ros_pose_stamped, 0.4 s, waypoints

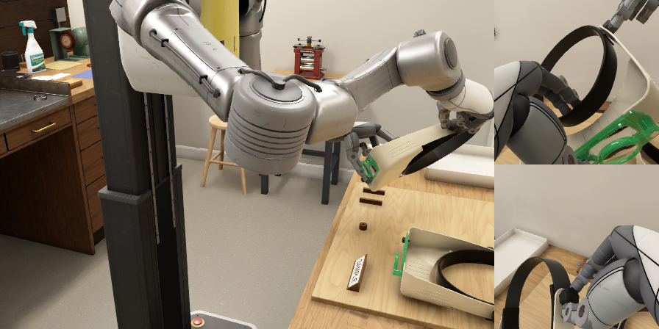R 625 -4 1147, -18 59 -79, 97 25 -3, 7, tips 16 35 134, 16 68 135, 7 48 67, -11 47 60. L 499 17 1023, 63 -29 -72, -72 -57 -40, 66, tips 12 -9 134, 26 -90 135, 7 -93 135, -11 -47 60. Base. Camera 570 -1009 1466, -33 85 -40, 93 36 0
right_pose: {position: {x: 0.6255, y: -0.0038, z: 1.1473}, orientation: {x: -0.583, y: -0.744, z: -0.187, w: 0.268}}
right_gripper: {position: 0.0065}
right_thumb: {thumb_x: 0.0160, thumb_y: 0.0353, thumb_z: 0.1342}
right_index: {index_x: 0.0164, index_y: 0.0676, index_z: 0.1354}
right_middle: {middle_x: 0.0072, middle_y: 0.0484, middle_z: 0.0675}
right_ring: {ring_x: -0.0107, ring_y: 0.0471, ring_z: 0.0600}
left_pose: {position: {x: 0.4993, y: 0.0167, z: 1.0227}, orientation: {x: -0.806, y: 0.461, z: -0.371, w: 0.033}}
left_gripper: {position: 0.0662}
left_thumb: {thumb_x: 0.0117, thumb_y: -0.0089, thumb_z: 0.1342}
left_index: {index_x: 0.0262, index_y: -0.0899, index_z: 0.1353}
left_middle: {middle_x: 0.0069, middle_y: -0.0926, middle_z: 0.1354}
left_ring: {ring_x: -0.0107, ring_y: -0.0470, ring_z: 0.0603}
base: {forward: 0.0000, left: 0.0000, turn_left: 0.000}

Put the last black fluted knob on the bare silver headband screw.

right_pose: {position: {x: 0.6268, y: -0.0018, z: 1.1473}, orientation: {x: -0.838, y: -0.401, z: 0.024, w: 0.369}}
right_gripper: {position: 0.0000}
right_thumb: {thumb_x: 0.0151, thumb_y: 0.0493, thumb_z: 0.1299}
right_index: {index_x: 0.0182, index_y: 0.0539, index_z: 0.1308}
right_ring: {ring_x: -0.0107, ring_y: 0.0472, ring_z: 0.0600}
left_pose: {position: {x: 0.4995, y: 0.0178, z: 1.0232}, orientation: {x: -0.805, y: 0.462, z: -0.371, w: 0.034}}
left_gripper: {position: 0.0515}
left_thumb: {thumb_x: 0.0147, thumb_y: -0.0560, thumb_z: 0.1232}
left_index: {index_x: 0.0245, index_y: -0.0650, index_z: 0.1312}
left_middle: {middle_x: 0.0060, middle_y: -0.0687, middle_z: 0.1295}
base: {forward: 0.0000, left: -0.0001, turn_left: 0.000}
